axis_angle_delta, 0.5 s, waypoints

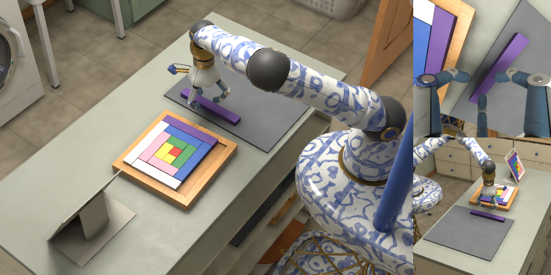R 557 73 65, 0 0 -100, 2 -100 0, 48, tips 0 -32 133, 28 16 133, -27 16 133. Base. Camera -225 1037 1315, 41 -51 -75, -79 -62 -1

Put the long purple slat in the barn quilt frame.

position: 0.9 -3.9 -1.5; rotation: -0.31 -0.23 -0.92 1.2; gripper: 4.8; thumb: 0.0 0.0 0.0; index: 0.0 0.0 0.0; middle: 0.0 0.0 0.0
